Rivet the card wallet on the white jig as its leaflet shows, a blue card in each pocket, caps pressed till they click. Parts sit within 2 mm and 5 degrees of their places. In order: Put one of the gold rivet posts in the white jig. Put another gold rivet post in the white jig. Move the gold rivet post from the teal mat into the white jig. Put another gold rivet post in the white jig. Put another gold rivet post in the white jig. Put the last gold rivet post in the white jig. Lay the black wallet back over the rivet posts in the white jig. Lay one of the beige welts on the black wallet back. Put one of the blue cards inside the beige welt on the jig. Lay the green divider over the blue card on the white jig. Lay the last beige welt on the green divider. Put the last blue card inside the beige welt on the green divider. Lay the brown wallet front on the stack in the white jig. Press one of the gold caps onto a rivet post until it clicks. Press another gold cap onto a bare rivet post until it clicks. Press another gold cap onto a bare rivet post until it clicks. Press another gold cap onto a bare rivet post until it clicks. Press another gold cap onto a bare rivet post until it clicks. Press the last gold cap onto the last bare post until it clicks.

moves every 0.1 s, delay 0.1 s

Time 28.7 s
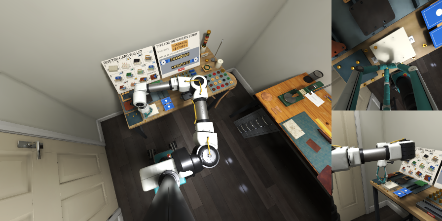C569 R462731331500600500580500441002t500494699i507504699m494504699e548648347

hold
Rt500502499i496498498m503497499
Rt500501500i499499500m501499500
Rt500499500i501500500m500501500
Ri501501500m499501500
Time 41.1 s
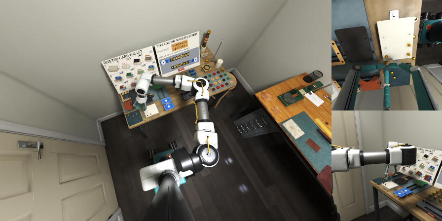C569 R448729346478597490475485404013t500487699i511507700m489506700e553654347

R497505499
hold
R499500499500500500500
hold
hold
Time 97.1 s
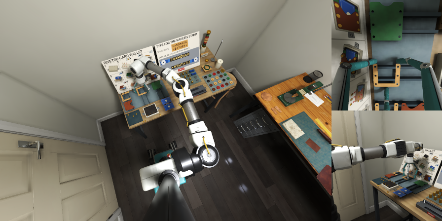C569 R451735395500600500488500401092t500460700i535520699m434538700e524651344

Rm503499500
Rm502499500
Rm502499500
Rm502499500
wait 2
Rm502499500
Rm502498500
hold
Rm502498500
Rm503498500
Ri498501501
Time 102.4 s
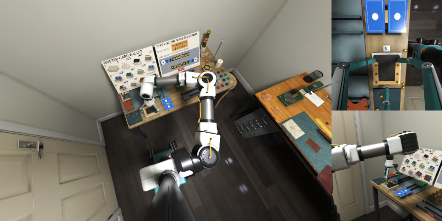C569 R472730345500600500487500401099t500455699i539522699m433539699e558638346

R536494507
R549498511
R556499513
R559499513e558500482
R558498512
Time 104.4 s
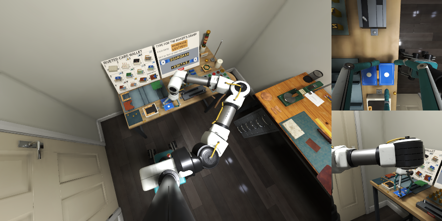C569 R515730356500600500488500401084t500470699i526515699m427542699e599640332

Rt500504500
hold
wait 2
R500503499
R500507499
R500509499
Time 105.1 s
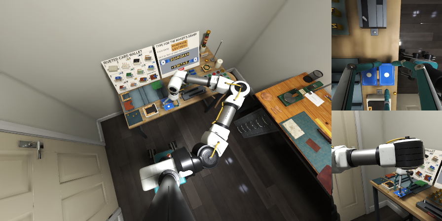C569 R515731356500600500488500401077t500475699i521512699m426543699e599640332

R499507499501500499500
hold
R498501498
R498500498
R497499498
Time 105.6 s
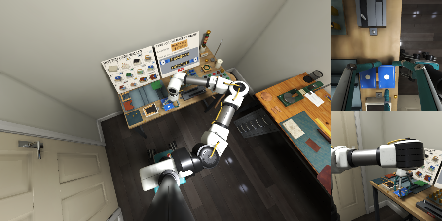C569 R515734356501600500488500401077t500475699i521512699m426543699e598641332

hold
hold
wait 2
Rm509495501
hold
Rm508495500
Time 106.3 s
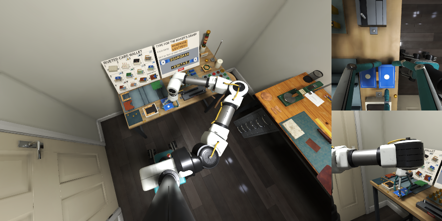C569 R515734355501600500488500401076t500475699i521512699m427543699e598641333

Rm509495500
Rm510494500
Ri499501500m512492501
Rt500501500m513492500
Ri498502501m515491501
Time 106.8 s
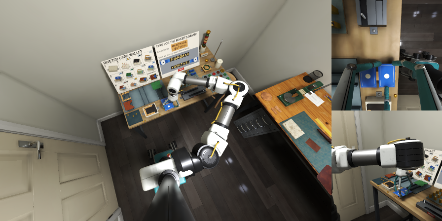C569 R515733356501600500488500401068t500475700i522512699m437536699e598641333

Rt500502500i497503500m516491501
hold
hold
R499493499
R497486498
R487480496
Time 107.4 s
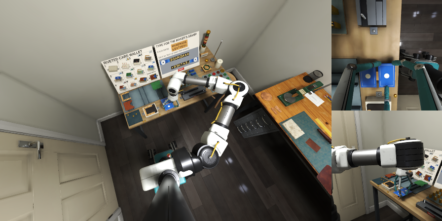C569 R515733355501600500488500401068t500475700i522511700m438536699e598641333

R475479493e484488508
R459485490500500500500e470488515
R447492489
R442497487
R442498487500500501500
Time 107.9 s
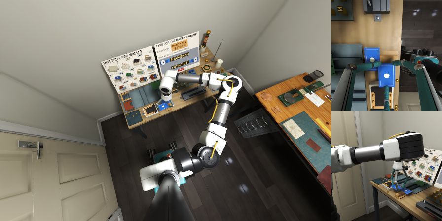C569 R502726353501600500488500401068t500475700i522511700m438536699e587636337

R448498488
R455500489
R465504491
R474508493
R485510495e488503503
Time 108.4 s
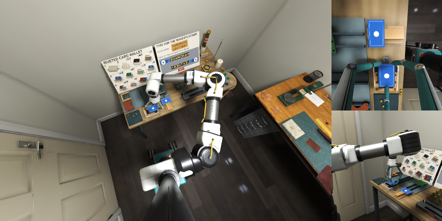C569 R481726348501600500488500401068t500475700i522511700m438536699e568636344

R493510497
hold
hold
R500500499
hold
hold
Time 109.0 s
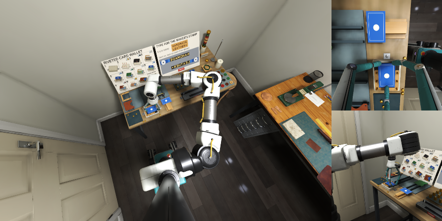C569 R478730347500600500488500401068t500475700i522511700m438536699e564637345

R499500498500501499500
R498501498
R498502498500502499500
R498502498
R499501498501501499500
hold
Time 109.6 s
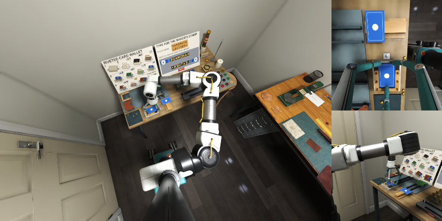C569 R477731347501600500486500401068t500475700i522511700m438536699e563637345

hold
hold
Rt500502499i497502499m493504500
Rt500503499i496503499m491505500
Rt500503498i496503499m490506499
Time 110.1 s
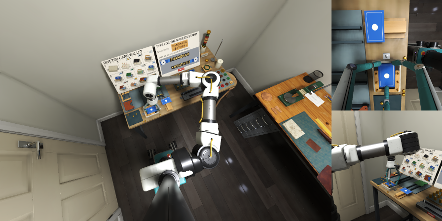C569 R477731347502600501486501401069t500475700i522512700m438536699e562637345

Rt500501500i499500500m493504499
Rt500499500i501499500m496503498
Rt500498501i502498500m498501498
Rm501500498
Rm503499499
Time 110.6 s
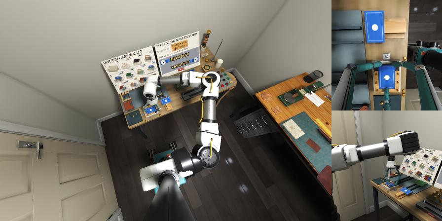C569 R477731347502600501486501401071t500477699i520513699m432539698e562637345

Rm504498501
Rm502499501
Rm500499502
Rm499500501
hold
Rm499500501
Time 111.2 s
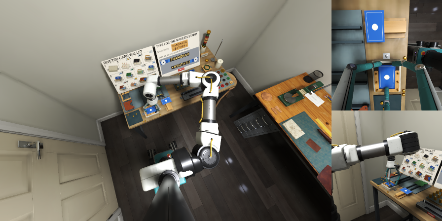C569 R477731347502600501486501401070t500476699i521512699m434538699e562637345

hold
hold
Rm501499501
Rm502499500
R499498499m502498500
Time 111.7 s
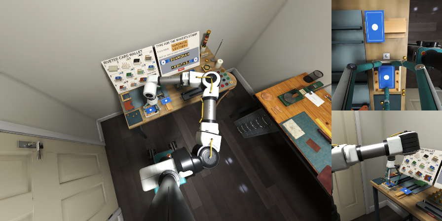C569 R477731347501600501486501401071t500476699i521512699m433538700e563637345

R500497499m503498499
R499496499
R499496499m500501499
Rm498502500
hold
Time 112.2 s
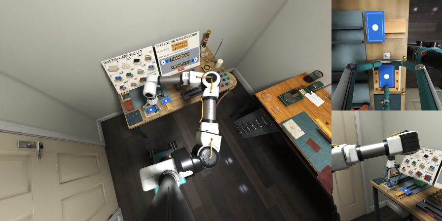C569 R477730347502600501486501401069t500476699i521512699m436537699e563637345

hold
hold
R500497499501499498500t500482500i516508500m530483500
R500496499501498496500t500477500i520511500m525485500
R499496499501498496500t500477500i521512500m515491500
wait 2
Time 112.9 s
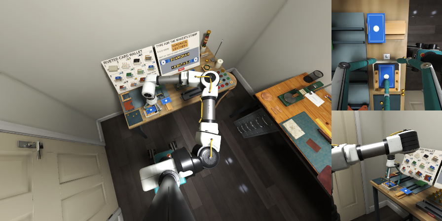C569 R478729347505600502487502401080t500454699i539523699m458524699e560636345

R500499499
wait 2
R501500500
R502501500
R502503500
R501503499
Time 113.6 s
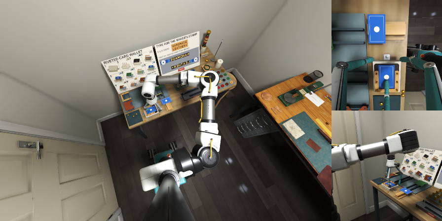C569 R478730348506600502488503401089t500449700i544526699m456526700e560636345

hold
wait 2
R500500499
R501500499
hold
hold
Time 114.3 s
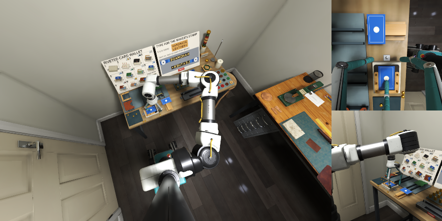C569 R479730348505600502488502401089t500449700i544526699m455526700e561636345

R500499499
R499498499m501500500
R499496499
R499495499
hold
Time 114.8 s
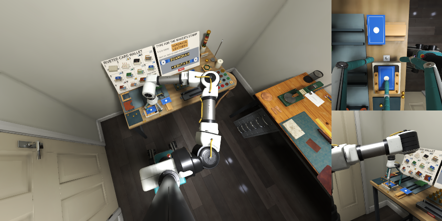C569 R479730348505600502488502401089t500449700i544526699m455526700e561636345

hold
hold
R499497499
R500495500
R500494506
R502495514
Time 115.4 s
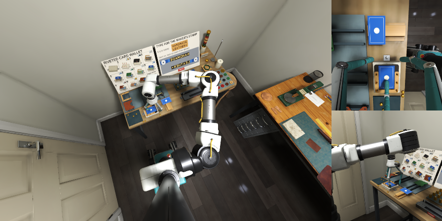C569 R479729348506600502488503401089t500449700i544526699m456526700e561636345

R503496528500500501500
R506498542
R507499554500500501500
R508499561500500502500
R509499564500500502500
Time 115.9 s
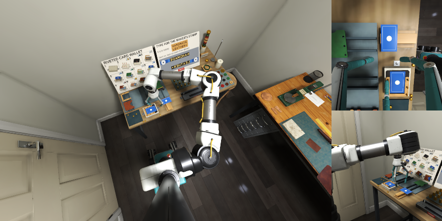C569 R481728362505600501488502401089t500449700i544526699m456526700e563637345

R509499565500500502500
R509499565500500502500e488509503
R508499563
R508498559501500502500
R507498551
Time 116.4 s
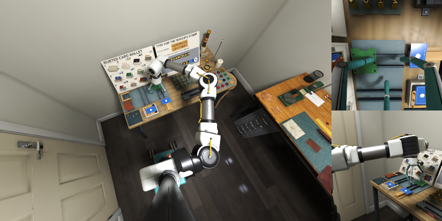C569 R485728390502600499488500401089t500449700i544526699m456526700e559641346

R506500542501500501500
R504502532
R503505520
R501507510
R500505503
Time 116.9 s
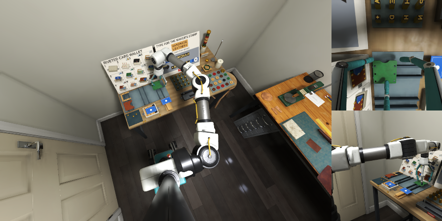C569 R487729408500600499488499401089t500449700i544526699m456526700e551645346

R500502500
hold
hold
hold
Rt500513500i489493500m488507500
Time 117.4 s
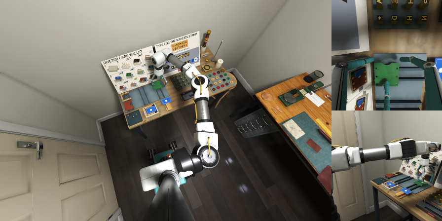C569 R488730410500600500488500401089t500449700i544526699m456526700e550646347

Rm484509499
Rm485508499
Rm490506500
Rm493504501
Rm494504501
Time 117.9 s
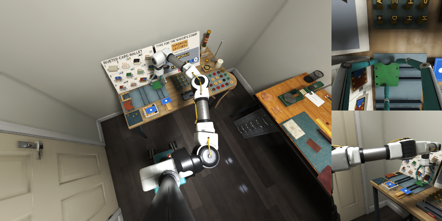C569 R488730410500600500488500401086t500462700i534519699m439535699e551646347

Rm494504500
Rm493504500
Rm493504500
Rm494503500
Rm495503500
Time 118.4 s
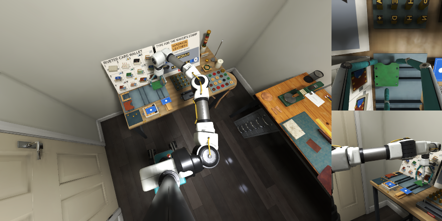C569 R488730410500600500488500401094t500462700i534519699m427542700e551646347

hold
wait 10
R498504498
R498508498
R498511498
R499509499
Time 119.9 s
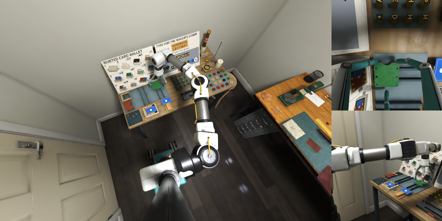C569 R487732410500600500488500401098t500462700i534519699m422545700e550647347

R499506498
hold
hold
hold
R500498499
hold
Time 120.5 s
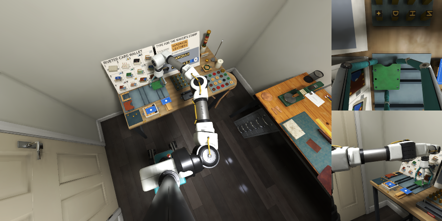C569 R487735409500600500488500401098t500462700i534519699m422545700e550649347

Rm500500499
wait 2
Rm502499500
hold
Rm502498500
Rm502498500
Rm502498500
Rm503499500
Rm503499500
hold
Rm503498500
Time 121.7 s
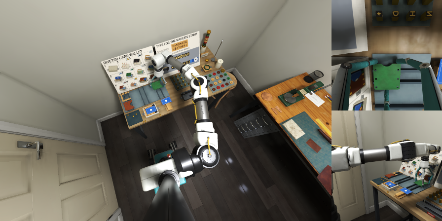C569 R487735410500600500488500401094t500462700i534519699m428542699e550649347

Rm504497501
hold
R500495498i498501501m504497501
R500488498
R498480493t500501500m504498501
R496473482i497501500
R493476466t500502500
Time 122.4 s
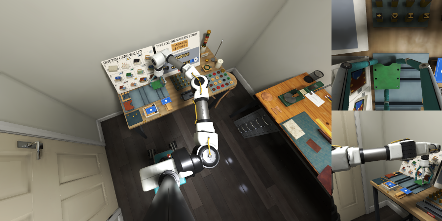C569 R487731409500600500488500401093t500462700i534519700m429541699e551647346

R490484451i499501500
R488493440
R487497435
R487498433e516492497
R486498433e511491497
